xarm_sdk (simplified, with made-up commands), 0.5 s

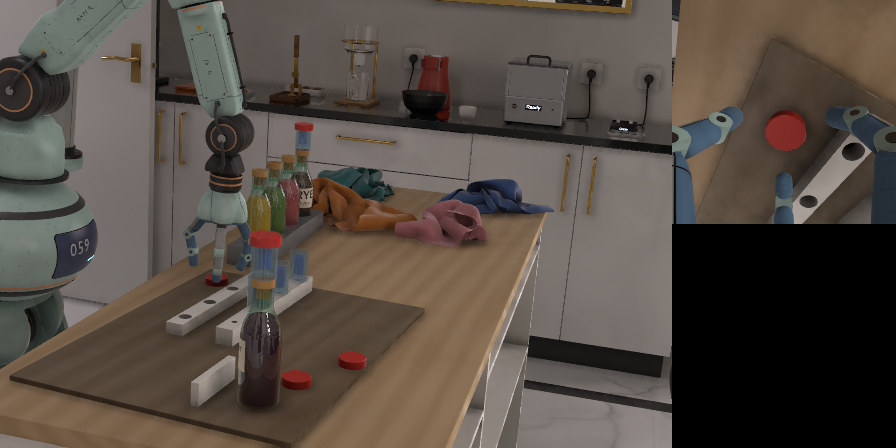R 369 33 43, -7 0 -100, 99 -13 -7, 83, tips 0 -50 147, 43 25 146, -43 25 147. Base. Camera 1070 -1643 604, -26 93 -25, 96 29 6
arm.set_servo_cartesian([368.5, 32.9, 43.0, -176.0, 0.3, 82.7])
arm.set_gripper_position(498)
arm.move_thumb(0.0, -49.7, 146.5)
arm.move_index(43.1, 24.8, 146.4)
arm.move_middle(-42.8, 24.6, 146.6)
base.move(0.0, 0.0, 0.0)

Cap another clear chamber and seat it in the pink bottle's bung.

arm.set_servo_cartesian([369.2, 32.0, 26.0, -176.0, 0.4, 82.7])
arm.set_gripper_position(238)
arm.move_thumb(0.0, -26.0, 146.6)
arm.move_index(23.6, 13.5, 146.5)
arm.move_middle(-22.8, 13.3, 146.7)
